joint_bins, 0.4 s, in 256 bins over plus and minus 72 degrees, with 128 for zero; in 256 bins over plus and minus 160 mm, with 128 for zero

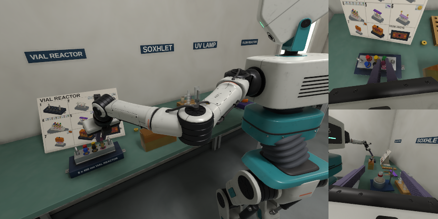R joints 34 38 -16 95 127 -80 117, 449 -102 1085, -8 99 -7, 100 8 3, 128. L joints 99 133 -94 84 -83 57 -22, 178 800 947, 53 31 -79, 50 -87 0, 16. Torso joints 351. Base. Camera -448 614 1331, 90 -17 -41, -20 -98 -5

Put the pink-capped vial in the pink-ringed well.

128 128 128 128 128 128 128 255 129 128 127 127 128 127 127 21 128 128 128 128
